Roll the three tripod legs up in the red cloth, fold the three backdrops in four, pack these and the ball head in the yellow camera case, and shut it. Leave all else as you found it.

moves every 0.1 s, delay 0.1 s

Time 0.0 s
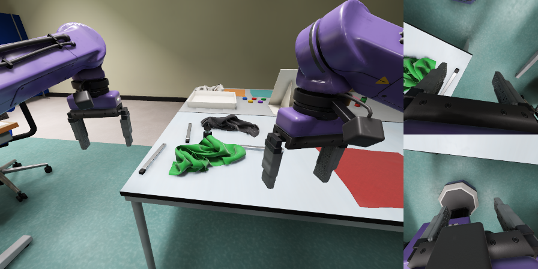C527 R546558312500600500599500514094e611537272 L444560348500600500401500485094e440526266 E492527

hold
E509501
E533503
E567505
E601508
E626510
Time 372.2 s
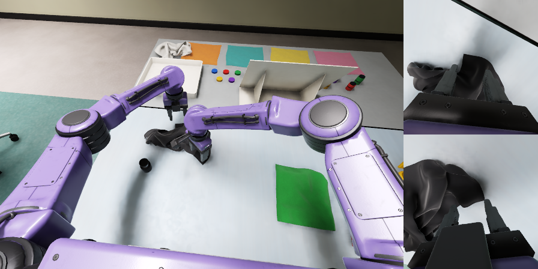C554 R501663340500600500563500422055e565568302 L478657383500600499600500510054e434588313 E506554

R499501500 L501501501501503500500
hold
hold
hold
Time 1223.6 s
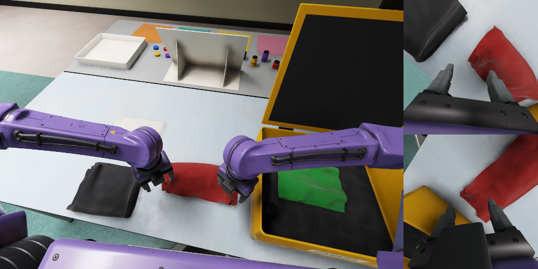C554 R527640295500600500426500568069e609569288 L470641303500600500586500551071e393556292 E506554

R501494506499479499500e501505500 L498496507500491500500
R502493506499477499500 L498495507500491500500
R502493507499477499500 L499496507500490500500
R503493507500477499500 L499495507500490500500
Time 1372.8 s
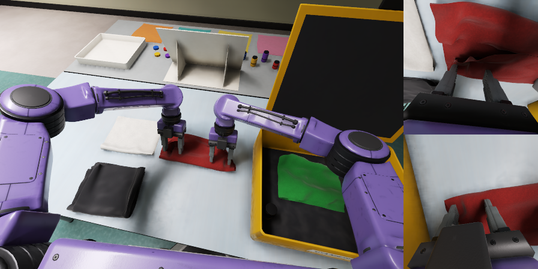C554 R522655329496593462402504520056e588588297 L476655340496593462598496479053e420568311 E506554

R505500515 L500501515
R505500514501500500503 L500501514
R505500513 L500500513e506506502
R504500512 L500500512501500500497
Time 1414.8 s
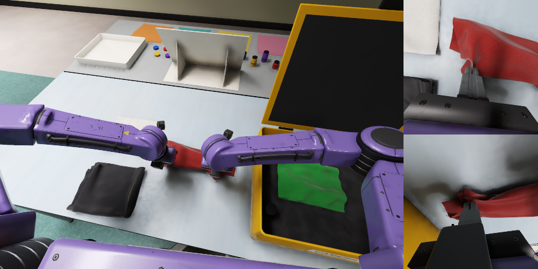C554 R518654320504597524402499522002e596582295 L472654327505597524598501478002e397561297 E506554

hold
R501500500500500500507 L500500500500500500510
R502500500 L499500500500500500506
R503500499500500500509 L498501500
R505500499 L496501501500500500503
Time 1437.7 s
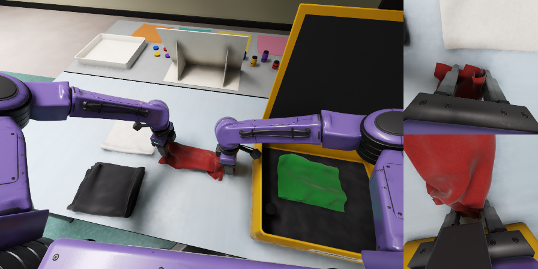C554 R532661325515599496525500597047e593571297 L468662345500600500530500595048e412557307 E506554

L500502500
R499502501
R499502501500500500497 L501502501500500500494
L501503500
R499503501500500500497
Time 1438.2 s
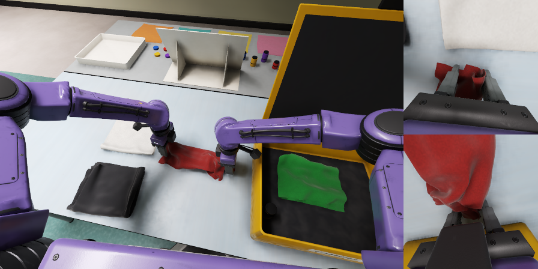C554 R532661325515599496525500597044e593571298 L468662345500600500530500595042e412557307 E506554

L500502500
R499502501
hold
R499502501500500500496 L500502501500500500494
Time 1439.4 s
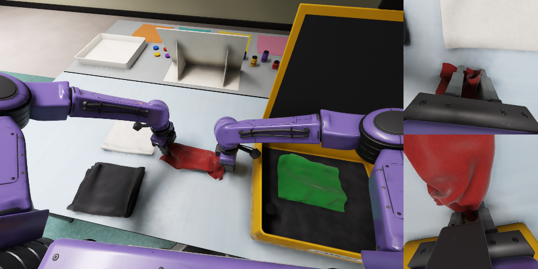C554 R532661326515599496525500597031e593571298 L468661345500600500530500595030e412557307 E506554

L501503501
R499502501501500500497 L501502501
hold
R499503501500500500496 L500502500500500500494
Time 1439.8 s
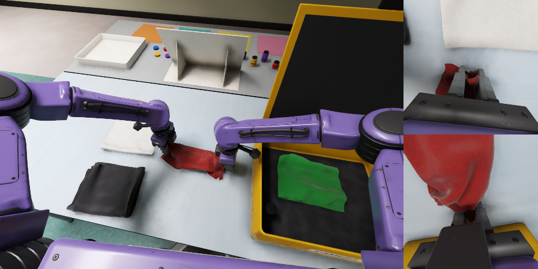C554 R532661326516599496525500597022e593571298 L469661345500600500530500595024e413557307 E506554

L500503500
R499502502 L500503500500500500497
hold
R499502501501500501494 L501502501500500500496
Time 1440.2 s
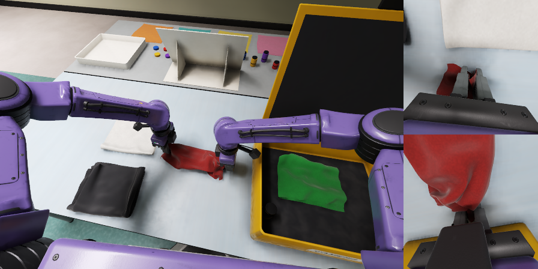C554 R532661326516599496525500597018e592571298 L469662345500600500530500595016e413557307 E506554

hold
R499503501 L501503501
R499503501500500500500
R499502501500500500496 L500502500500500500496
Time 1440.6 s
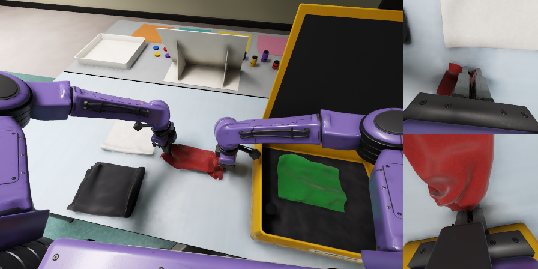C554 R531661325515599497525500597013e593571298 L469661345500600500530500595013e413557307 E506554

hold
R499502502500500500497 L500502501500500500497
L500503501
hold
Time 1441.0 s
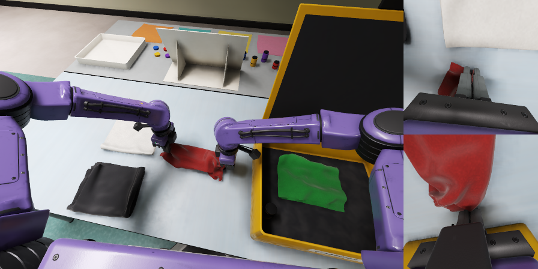C554 R531661325515599496525500597007e593571298 L469661345500600500530500595007e413557307 E506554

R499503502 L501502501
hold
R499502502
hold
L500503500
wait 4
R499501502 L501502501
R498500502 L501501500
R498498502 L501499500
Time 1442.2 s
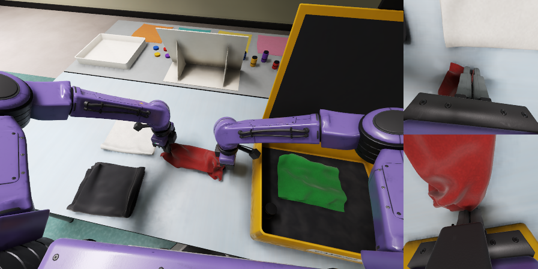C554 R531661325515599496525500597007e592571298 L469662345500600500530500595007e413557307 E506554

R498496502 L501497500
R499494501 L501495500
R499493500 L502493500
R499492500 L502491500
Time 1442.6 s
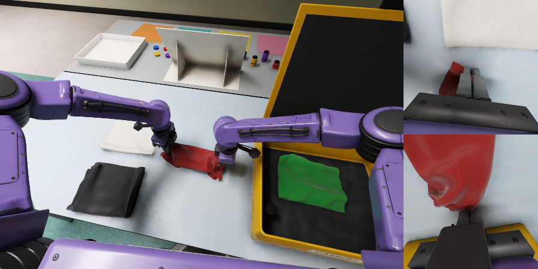C554 R531660325515599496525500597007e592570297 L469661344500600499530501595007e413556306 E506554

R499491500 L502490500
R498490500 L501490500
R498490500 L501490499
R498489500 L501489499
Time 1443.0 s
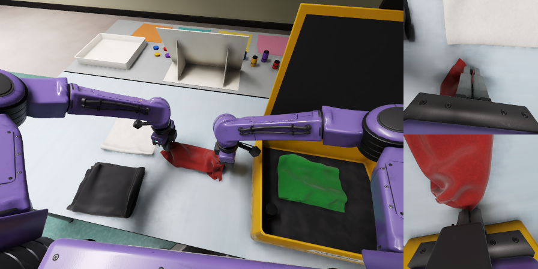C554 R531658325515599496525500597006e592569297 L470658344500600500530500595007e413555306 E506554

R499489500 L502488499
R499488500 L502488499
R499488501e501495499 L502489499
R499489501e501496499 L501489500
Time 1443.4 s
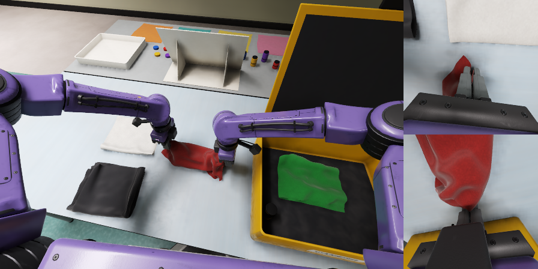C554 R530654325515599496525500597006e592566297 L470654344500600500530500595007e413553305 E506554

R499492500e502498499 L501491500
R499494500 L501494500
hold
hold
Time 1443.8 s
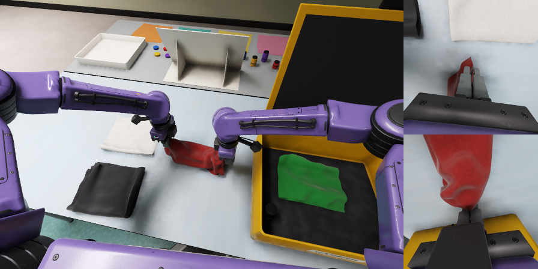C554 R530651326515599496525500597007e593565297 L470651344500600500530500595007e412551304 E506554

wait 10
L500499500
R500498500 L500498500
R500496499 L500496500
R500495499 L500494500
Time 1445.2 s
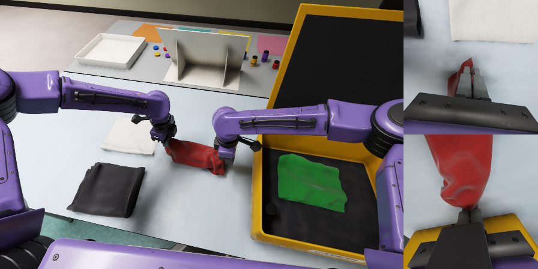C554 R530651326515599496525500597007e593565297 L470651344500600500530500595007e412551304 E506554

R501494499 L499493499
R501493500 L499492500
R501493500 L499493500
R501493500 L499493500
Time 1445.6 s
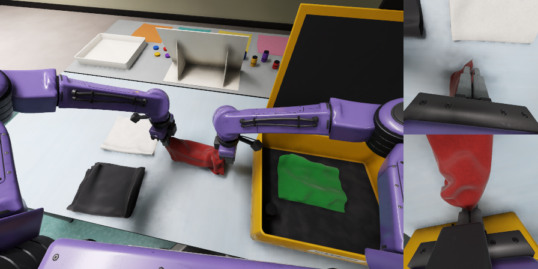C554 R530649326515599496525500597006e593564296 L470649344500600500530500595007e412550303 E506554

R500495499
R500496499 L500496500
hold
L500498500
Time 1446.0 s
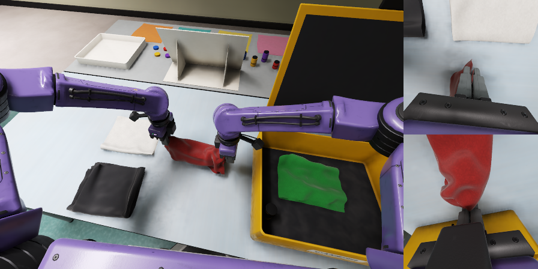C554 R530647325515599496525500597006e594563296 L470648344500600500530500595007e411549303 E506554

hold
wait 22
R500498500 L500498500
R500496500 L500496500e497502499
R501492500 L500493499
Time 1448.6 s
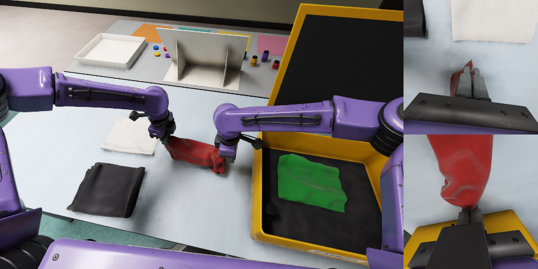C554 R530647325515599496525500597006e594562296 L470647344500600500530500595007e411549303 E506554

R501489500 L501489499
R501485499 L501485498
R501483499500499500500e503492497 L501482498500499499500
R501481499e503492497 L501481497
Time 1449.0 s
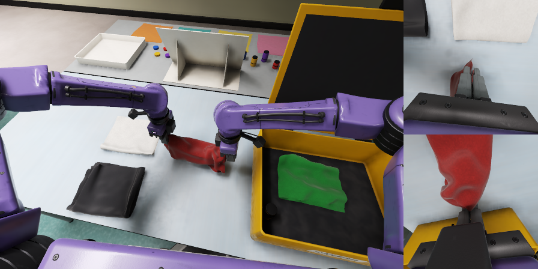C554 R530644325515599496525500597006e594560295 L470644344500600500530500595007e410548302 E506554

R501480499e505492496 L501480497
R502479498500499500500 L501479496500499500500
R502478498500498500500 L501478495500498500500
R502477498500497500500 L502477494500496500500
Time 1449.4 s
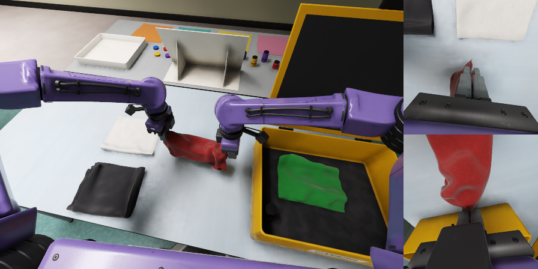C554 R531638325515599497524500597006e595558294 L470638343501600500529500596007e409545300 E506554

R503477497500496500500 L502477493500496500500
R503477497500496500500 L502477491500496500500
R503477496500496500500 L502476489500496500500
R504475496500495500500e505490494 L501475487500496500500e495489489
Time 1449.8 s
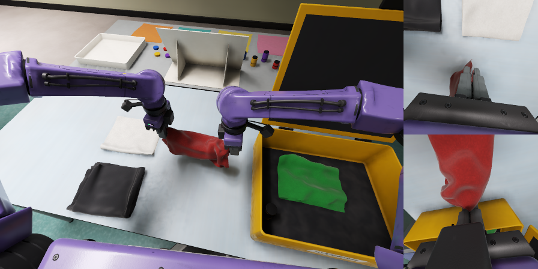C554 R532631325515599497521500598006e597553292 L471632342501600500526500597007e408541297 E506554

R504475495500495500500e506490493 L501475485499495500500e494489488
R504474495500495500500e506490493 L502475484499495500500e494489488
R504475495499496500500e504489493 L502475483499496500500
R504475496500496500500e505488492 L502475484500496500500
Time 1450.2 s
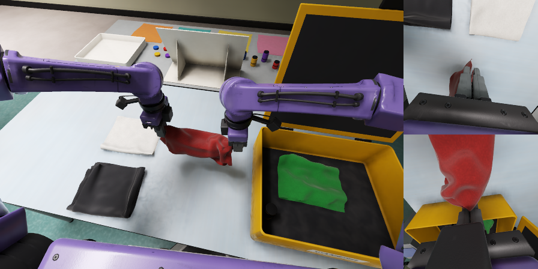C554 R533623323515599498515500599006e599550290 L471623337501600500520500598007e406537293 E506554

R504478496500497500500e504490493 L501478485500497500500
R503482496 L501483488500497500500
R502488497500498499500 L501488491
hold
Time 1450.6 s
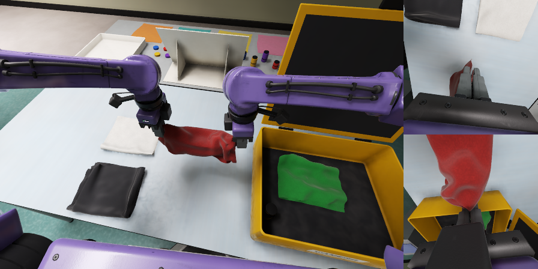C554 R534615322515599499511499599006e601546288 L472615332500600500517500599007e404533289 E506554

hold
R500499500
hold
hold
hold
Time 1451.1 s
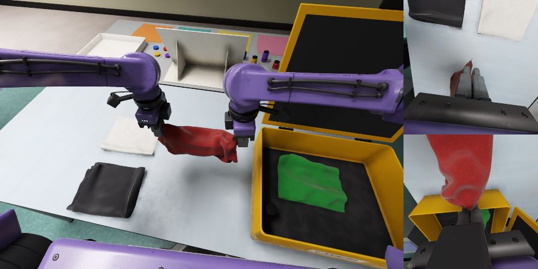C554 R534614321516599499510499600006e601545287 L472614331500600500516500599007e404533288 E506554

hold
B500500499
B500500498
B500500497
B500500496
B500500495
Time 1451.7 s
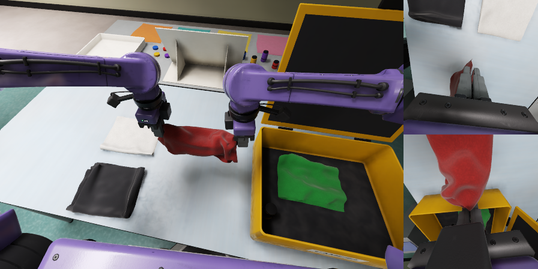C554 R534614321516599499510499600006e601545287 L472614331500600500516500599007e404533288 E506554

B500500494
B500500494
B500500494
B500500494
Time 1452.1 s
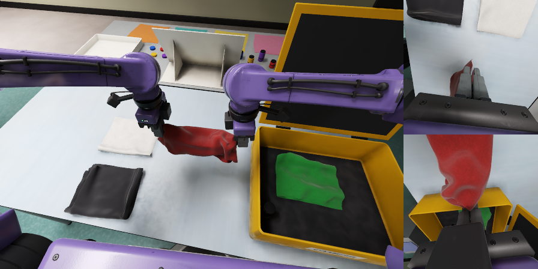C554 R534614321516599499510499600006e601545287 L472614331500600500516500599007e404533288 E506554

B500500493
B500500492
B500500492
B500500492
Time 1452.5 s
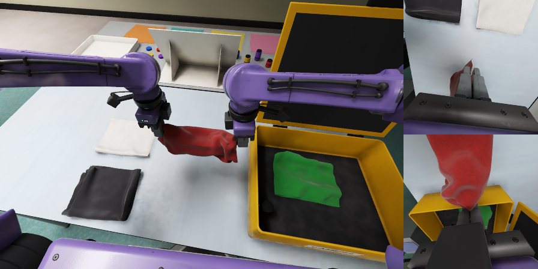C554 R534614321516599499510499600006e601545287 L472614331500600500516500599007e405533288 E506554

B500500492
B500500491
B500500491
B500500490
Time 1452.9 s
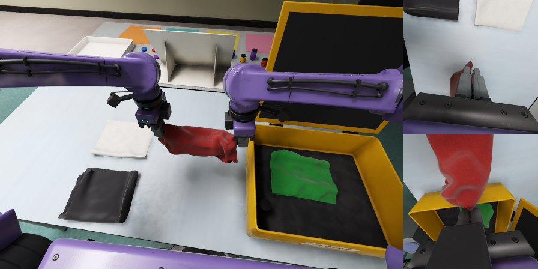C554 R534614321516599499510499600006e601545287 L472614331500600500516500599007e404533288 E506554

B500500490
B500500490
B500500491
B500500491
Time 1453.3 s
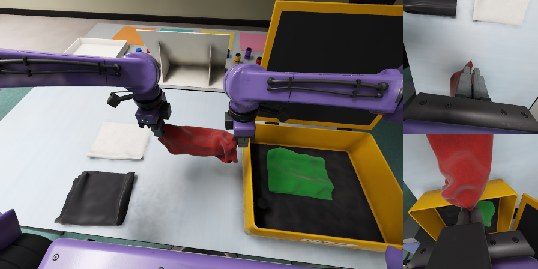C554 R534614321516599499510499600006e601545287 L472614331500600500516500599007e404533288 E506554

B500500491
B500500491
B500500491
B500500491
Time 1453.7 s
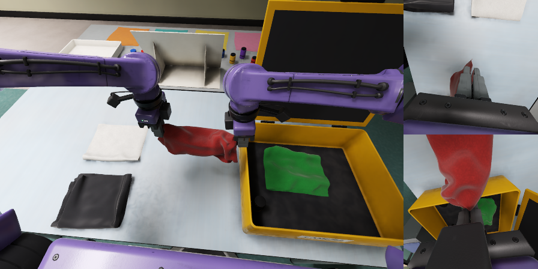C554 R534614321516599499510499600006e601545287 L472614331500600500516500599007e404533288 E506554

B500500491
B500500492
B500500492
B500500493
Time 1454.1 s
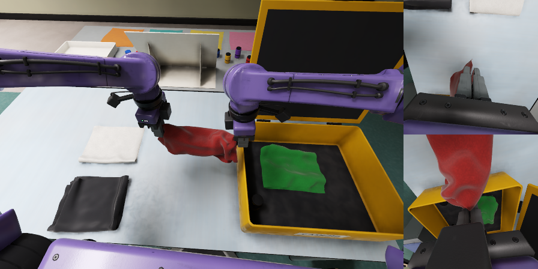C554 R534614321516599499510499600006e601545287 L472614331500600500516500599007e404533288 E506554

B500500493
B500500494
B500500494
B500500495
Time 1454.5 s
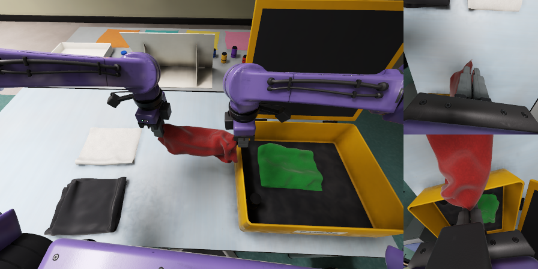C554 R534614321516599499510499600006e601545287 L472614331500600500516500599007e404533288 E506554

B500500496
B500500497
B500500497
B500500497
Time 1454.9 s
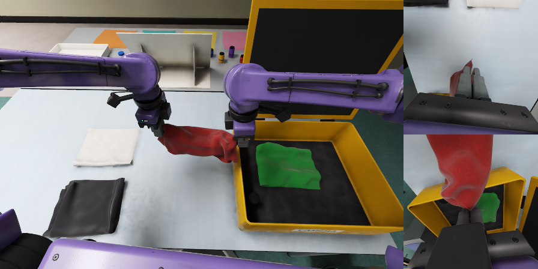C554 R534614321516599499510499600006e601545287 L472614331500600500516500599007e404533288 E506554

hold
hold
hold
B500500499
hold
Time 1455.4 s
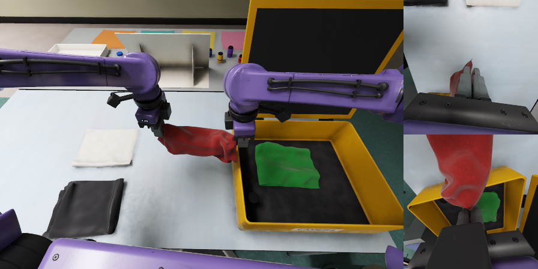C554 R534614321516599499510499600006e601545287 L472614331500600500516500599007e404533288 E506554

B500500498
B500500497
B500500496
B500500496
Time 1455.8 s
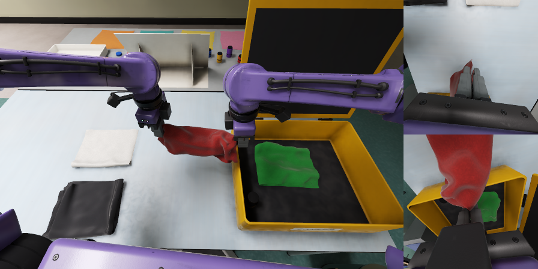C554 R534614321516599499510499600006e601545287 L472614331500600500516500599007e404533288 E506554

B500500495
B500500495
B500500494
B500500494
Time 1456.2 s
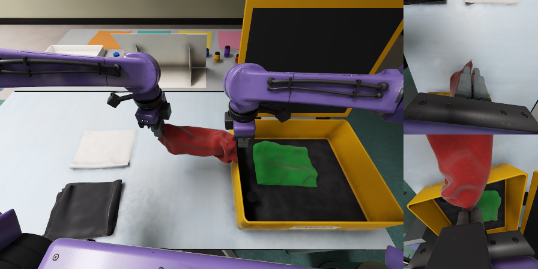C554 R534614321516599499510499600006e601545287 L472614331500600500516500599007e404533288 E506554

B500500493
B500500492
B500500492
B500500491
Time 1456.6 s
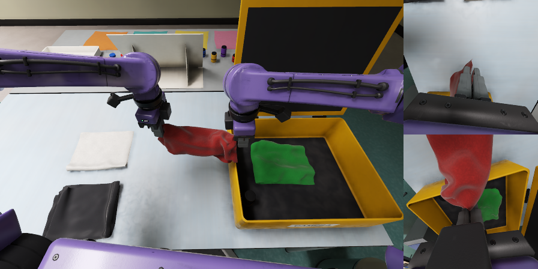C554 R534614321516599499510499600006e601545287 L472614331500600500516500599007e404533288 E506554

B500500491
B500500491
B500500491
B500500491
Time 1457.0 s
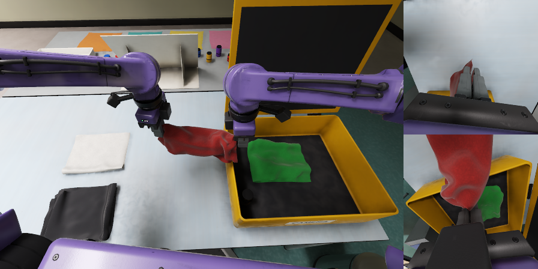C554 R534614321516599499510499600006e601545287 L472614331500600500516500599007e405533288 E506554

B500500491
B500500491
B500500490
B500500490
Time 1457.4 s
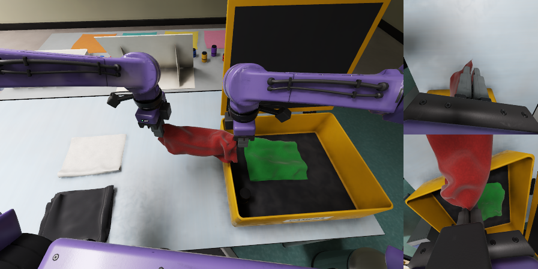C554 R534614321516599499510499600006e601545287 L472614331500600500516500599007e404533288 E506554

B500500490
B500500491
B500500491
B500500492
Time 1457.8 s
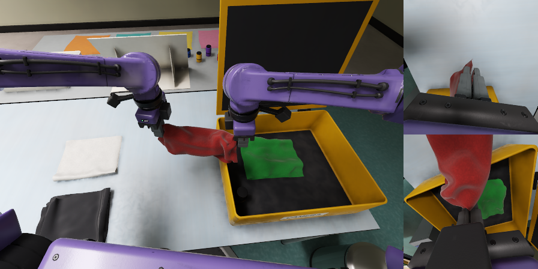C554 R534614321516599499510499600006e601545287 L472614331500600500516500599007e404533288 E506554

B500500491
B500500492
B500500492
B500500493
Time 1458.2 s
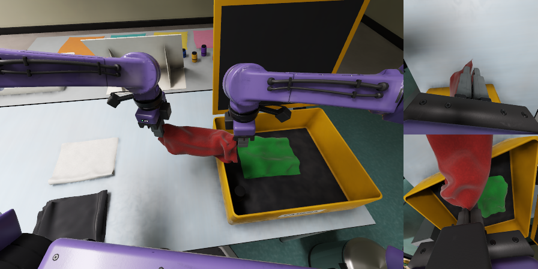C554 R534614321516599499510499600006e601545287 L472614331500600500516500599007e404533288 E506554

B500500493
B500500494
B500500494
B500500495
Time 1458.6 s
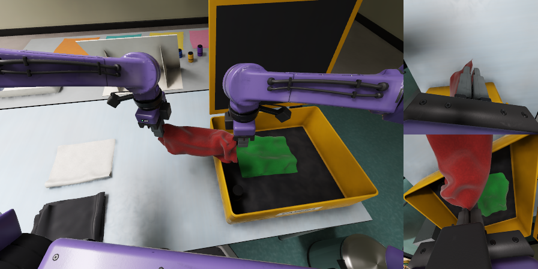C554 R534614321516599499510499600006e601545287 L472614331500600500516500599007e404533288 E506554

B500500495
B500500496
B500500497
B500500498
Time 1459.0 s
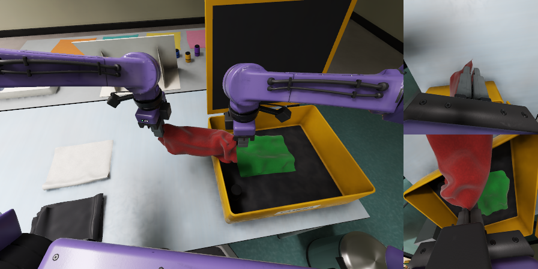C554 R534614321516599499510499600006e601545287 L472614331500600500516500599007e404533288 E506554

B500500498
hold
hold
hold
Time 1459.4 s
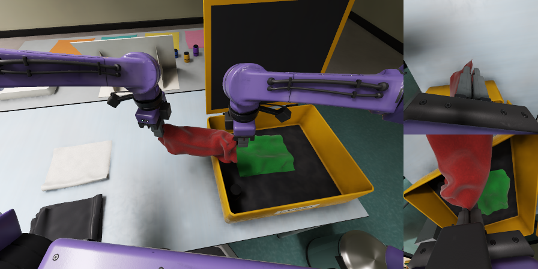C554 R534614321516599499510499600006e601545287 L472614331500600500516500599007e404533288 E506554

B500500499
hold
B500500497
B500500497
B500500495
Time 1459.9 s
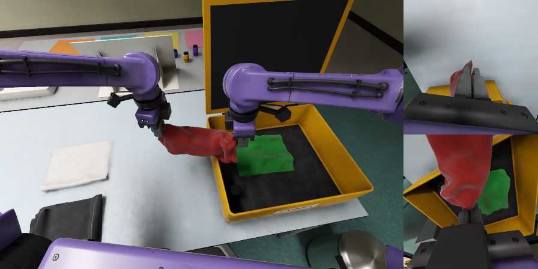C554 R534614321516599499510499600006e601545287 L472614331500600500516500599007e404533288 E506554

B500500495
B500500494
B500500494
B500500494
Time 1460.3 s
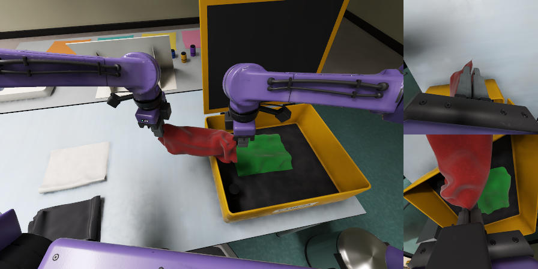C554 R534614321516599499510499600006e601545287 L472614331500600500516500599007e404533288 E506554

B500500493
B500500493
B500500492
B500500492
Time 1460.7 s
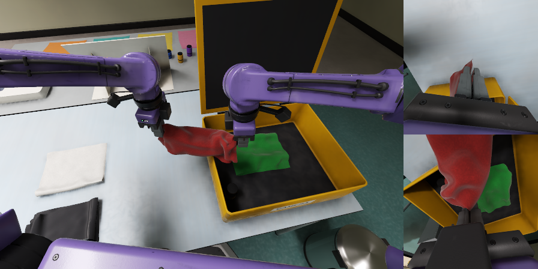C554 R534614321516599499510499600006e601545287 L472614331500600500516500599007e404533288 E506554

B500500491
B500500491
B500500491
B500500491
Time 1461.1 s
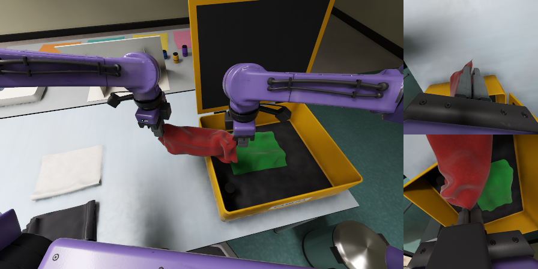C554 R534614321516599499510499600006e601545287 L472614331500600500516500599007e404533288 E506554

B500500491
B500500490
B500500490
B500500490
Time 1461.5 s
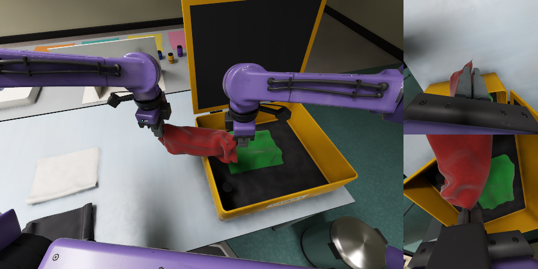C554 R534614321516599499510499600006e601545287 L472614331500600500516500599007e404533288 E506554

B500500491
B500500491
B500500491
B500500491
